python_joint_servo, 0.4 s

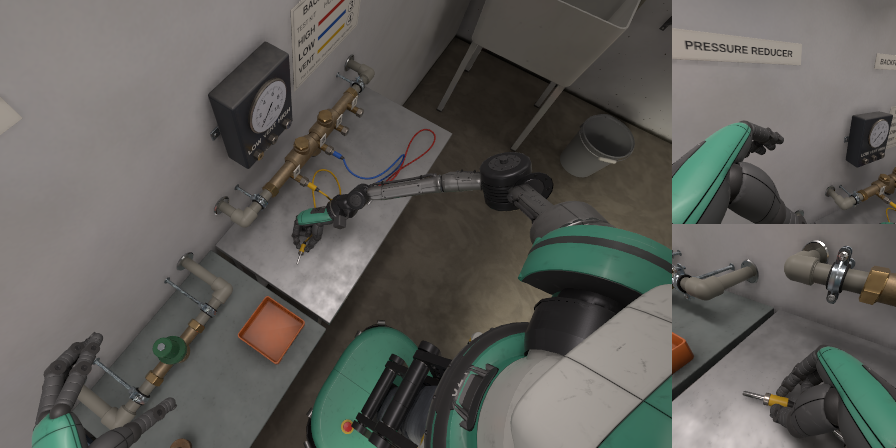R joints 40 48 -74 75 108 -21 -10, 488 -170 20, -14 53 -84, 97 23 -2, 1, tips 15 37 125, 16 60 126, 6 45 64, -10 43 57, -22 42 52. L joints 15 54 13 121 89 -59 26, 459 223 488, 21 -73 -65, -91 9 -40, 96, tips 15 12 123, 21 -106 124, 4 -106 125, -13 -107 122, -28 -104 102. Torso joints 407. Base. Camera 273 119 990, 17 -37 -91, -83 -55 7
right.servo_j([0.705, 0.839, -1.287, 1.302, 1.888, -0.369, -0.170])
right.gripper.move(0.001)
right.move_thumb(0.015, 0.037, 0.125)
right.move_index(0.016, 0.060, 0.126)
right.move_middle(0.006, 0.045, 0.064)
right.move_ring(-0.010, 0.043, 0.057)
right.move_little(-0.022, 0.042, 0.052)
left.servo_j([0.255, 0.937, 0.234, 2.112, 1.558, -1.038, 0.454])
left.gripper.move(0.096)
left.move_thumb(0.015, 0.012, 0.123)
left.move_index(0.021, -0.106, 0.124)
left.move_middle(0.004, -0.106, 0.125)
left.move_ring(-0.013, -0.107, 0.122)
left.move_little(-0.028, -0.104, 0.102)
torso.move(0.407)
base.move(0.000, 0.000, 0.000)

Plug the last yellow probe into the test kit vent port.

right.servo_j([0.726, 0.864, -1.302, 1.337, 1.862, -0.371, -0.121])
right.gripper.move(0.000)
right.move_thumb(0.015, 0.044, 0.123)
right.move_index(0.017, 0.052, 0.124)
right.move_little(-0.021, 0.042, 0.052)
left.servo_j([0.257, 0.938, 0.231, 2.111, 1.558, -1.037, 0.454])
